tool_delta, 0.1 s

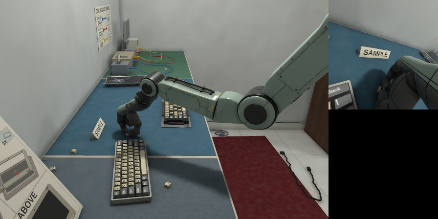R -136 502 897, 0 100 0, -70 0 71, 2, tips 22 39 129, 25 68 131, 8 52 85, -13 48 76. Base. Camera 505, 0 41 91, 100 0 0

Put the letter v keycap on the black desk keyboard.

R500500489500500500498t501506498i501494497m500500496r500500497 B500500500
